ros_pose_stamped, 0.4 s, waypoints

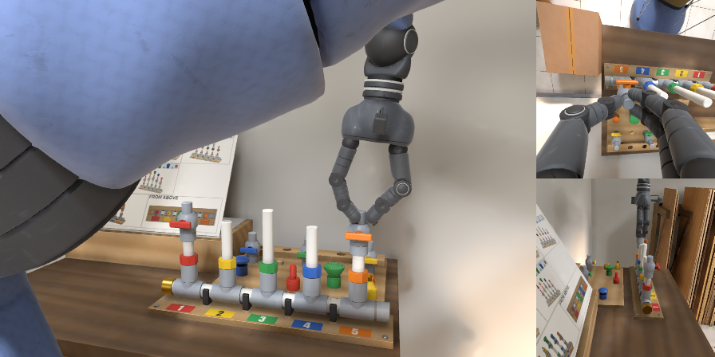R 611 -265 1024, -4 12 -99, -26 96 13, 8, tips 0 -16 177, 15 13 178, -15 17 180. Camera -35 -471 1168, 85 51 -14, 51 -86 -1
pose: {position: {x: 0.6107, y: -0.2649, z: 1.0243}, orientation: {x: 0.132, y: -0.989, z: -0.063, w: 0.012}}
gripper: {position: 0.0080}
thumb: {thumb_x: 0.0000, thumb_y: -0.0156, thumb_z: 0.1768}
index: {index_x: 0.0152, index_y: 0.0126, index_z: 0.1782}
middle: {middle_x: -0.0152, middle_y: 0.0172, middle_z: 0.1797}

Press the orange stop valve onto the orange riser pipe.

pose: {position: {x: 0.6107, y: -0.2650, z: 1.0265}, orientation: {x: 0.132, y: -0.989, z: -0.064, w: 0.012}}
gripper: {position: 0.0291}
thumb: {thumb_x: 0.0000, thumb_y: -0.0283, thumb_z: 0.1766}
index: {index_x: 0.0152, index_y: 0.0279, index_z: 0.1780}
middle: {middle_x: -0.0152, middle_y: 0.0287, middle_z: 0.1784}
